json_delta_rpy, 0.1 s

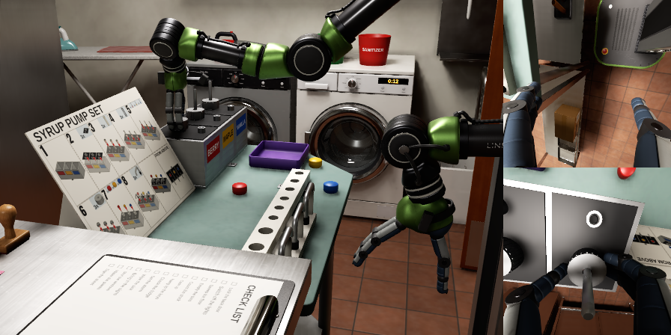R 708 -235 959, -1 1 -100, -19 98 1, 49, tips 0 -34 144, 12 32 146, -12 32 146. L 130 219 846, 25 0 -97, -97 3 -25, 126, tips 0 75 145, 12 -74 147, -12 -74 147. Base. Camera 181 1076 1340, 23 -91 -34, -97 -24 -1

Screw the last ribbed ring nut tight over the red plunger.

{"right": {"position": {"x": 0.6, "y": -0.4, "z": 0.4}, "rotation": {"roll": 0.3, "pitch": -0.2, "yaw": 12.0}}}
